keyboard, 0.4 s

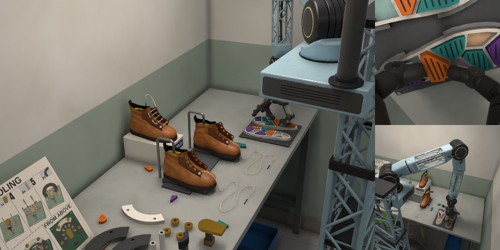R 384 909 1813, 0 100 6, -65 -5 76, 29, tips 0 -29 158, 30 112 167, 0 23 160, -30 112 167. Camera 945, -1 45 89, 100 3 0

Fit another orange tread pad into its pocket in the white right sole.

> f3 w1 x15
